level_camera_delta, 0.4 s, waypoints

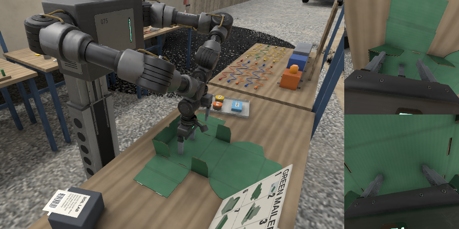R 79 668 788, 0 100 0, -50 0 -87, 105. L 135 587 911, -1 100 1, 85 1 -53, 84. Base. Camera 1483, 1 54 84, 100 -2 0

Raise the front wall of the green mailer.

R500512501500500501501 L524518486499500499499
